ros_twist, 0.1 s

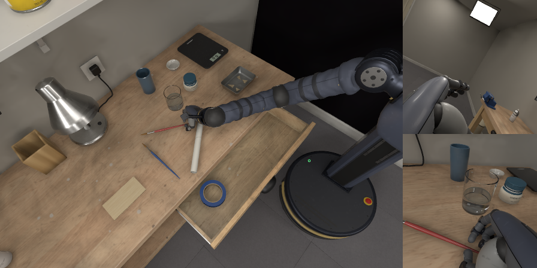R 466 -691 160, 40 -25 -88, -53 -85 1, 5, tips 18 31 107, 19 58 108, 7 44 66, -10 42 59, -22 41 53. L 572 91 473, 42 -88 -24, -89 -35 -29, 96, tips 15 12 123, 21 -106 124, 4 -106 125, -13 -107 122, -28 -104 102. Camera 759 -241 1029, -31 -37 -88, -68 73 -7

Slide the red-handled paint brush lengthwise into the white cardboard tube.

right_twist: {linear: {x: 0.042, y: -0.036, z: 0.058}, angular: {x: 0.00, y: 0.00, z: 0.00}}
right_gripper: {position: 0.014}
right_thumb: {thumb_x: 0.009, thumb_y: 0.018, thumb_z: -0.007}
right_index: {index_x: 0.000, index_y: 0.000, index_z: 0.000}
right_middle: {middle_x: 0.000, middle_y: -0.004, middle_z: 0.010}
right_ring: {ring_x: 0.000, ring_y: -0.030, ring_z: 0.028}
right_little: {little_x: 0.000, little_y: 0.010, little_z: 0.025}
left_twist: {linear: {x: 0.000, y: 0.000, z: 0.000}, angular: {x: 0.00, y: 0.00, z: 0.00}}
left_gripper: {position: 0.096}
left_thumb: {thumb_x: 0.000, thumb_y: 0.000, thumb_z: 0.000}
left_index: {index_x: 0.000, index_y: 0.000, index_z: 0.000}
left_middle: {middle_x: 0.000, middle_y: 0.000, middle_z: 0.000}
left_ring: {ring_x: 0.000, ring_y: 0.000, ring_z: 0.000}
left_little: {little_x: 0.000, little_y: 0.000, little_z: 0.000}
